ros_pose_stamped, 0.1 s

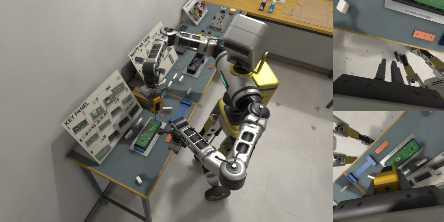R 432 -43 1052, -9 18 -98, 90 44 0, 42. L 360 200 972, -1 0 -100, -59 -81 0, 15. Base. Camera 519 721 1960, -12 -61 -78, -99 16 2
right_pose: {position: {x: 0.4323, y: -0.0428, z: 1.0519}, orientation: {x: -0.526, y: -0.844, z: -0.052, w: 0.084}}
right_gripper: {position: 0.0418}
left_pose: {position: {x: 0.3601, y: 0.1998, z: 0.9720}, orientation: {x: 0.952, y: -0.308, z: -0.003, w: 0.001}}
left_gripper: {position: 0.0151}
base: {forward: 0.0000, left: 0.0000, turn_left: 0.000}

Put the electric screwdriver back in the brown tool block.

right_pose: {position: {x: 0.4349, y: -0.0372, z: 1.0698}, orientation: {x: -0.527, y: -0.844, z: -0.052, w: 0.085}}
right_gripper: {position: 0.0318}
left_pose: {position: {x: 0.3596, y: 0.1997, z: 0.9720}, orientation: {x: 0.952, y: -0.307, z: -0.003, w: 0.000}}
base: {forward: 0.0001, left: -0.0001, turn_left: 0.000}
